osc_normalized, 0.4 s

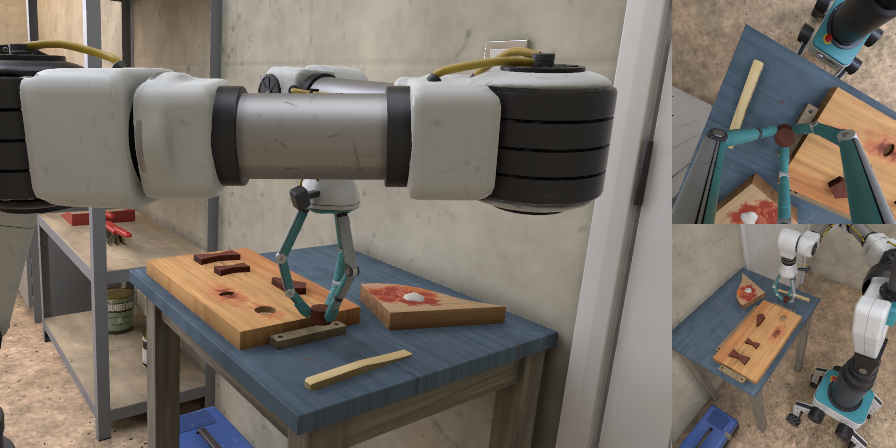R 451 -84 56, 1 0 -100, 0 100 0, 26, tips 0 -18 198, 17 10 199, -17 10 199. Camera 18 -720 350, 56 80 -22, 82 -56 6

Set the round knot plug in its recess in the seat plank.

[-0.188, 0.482, 0.007, 0.000, 0.000, 0.000, 0.87, 0.000, 0.000, 0.000, 0.000, 0.000, 0.000, 0.000, 0.000, 0.000]
